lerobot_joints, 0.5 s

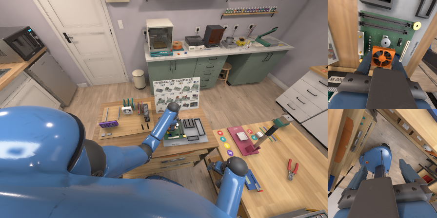R joints 6 -20 132 0 -112 9, 298 -240 956, 0 0 -100, -26 -97 0, 94. L joints -13 17 89 0 -106 -51, 524 116 944, 1 0 -100, -89 -45 -1, 57. Torso joints 785. Base. Head 20 52. Camera 97 25 1704, 58 21 -79, 34 -94 0
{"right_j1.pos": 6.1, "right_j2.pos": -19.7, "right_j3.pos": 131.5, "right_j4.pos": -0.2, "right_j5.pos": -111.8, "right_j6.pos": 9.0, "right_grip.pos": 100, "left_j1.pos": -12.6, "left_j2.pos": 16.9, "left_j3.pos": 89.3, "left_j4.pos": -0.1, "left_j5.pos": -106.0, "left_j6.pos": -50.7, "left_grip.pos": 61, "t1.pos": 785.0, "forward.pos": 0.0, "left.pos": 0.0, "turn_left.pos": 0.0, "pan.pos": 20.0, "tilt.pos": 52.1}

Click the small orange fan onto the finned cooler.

{"right_j1.pos": 6.0, "right_j2.pos": -19.4, "right_j3.pos": 131.4, "right_j4.pos": -0.2, "right_j5.pos": -112.2, "right_j6.pos": 9.1, "right_grip.pos": 100, "left_j1.pos": -12.5, "left_j2.pos": 16.7, "left_j3.pos": 88.4, "left_j4.pos": 0.0, "left_j5.pos": -105.1, "left_j6.pos": -50.8, "left_grip.pos": 50, "t1.pos": 783.8, "forward.pos": -0.1, "left.pos": -0.2, "turn_left.pos": 0.0, "pan.pos": 19.9, "tilt.pos": 52.1}
